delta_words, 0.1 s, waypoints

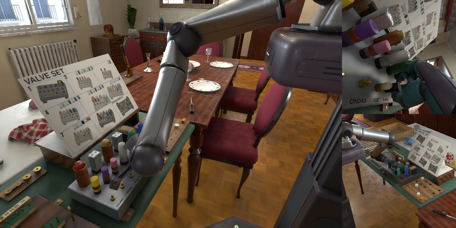R -89 459 528, 22 81 54, -65 -29 70, 10, tips 14 30 124, 15 65 125, 7 45 63, -10 42 56, -22 42 51. Base. Camera 558, 1 49 87, 100 -2 0

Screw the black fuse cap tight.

R right 1 near 1 ccw 12 tipleft 1 close 10t499500500i500499500m500500501r500499501l501499501 B500500500
